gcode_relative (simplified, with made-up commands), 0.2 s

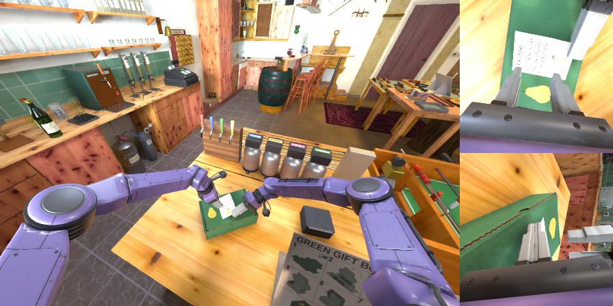R 501 -112 108, -12 84 -53, -7 53 85, 0. L 557 -43 147, 8 -35 -93, -99 -14 -3, 47. Base. Camera 134 -17 766, 77 -15 -63, -19 -98 0

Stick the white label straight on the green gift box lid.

T2 G91 G1 X4.2 Y-19.6 Z-31.3 A4.8 B0.7 C-0.2 S46.8
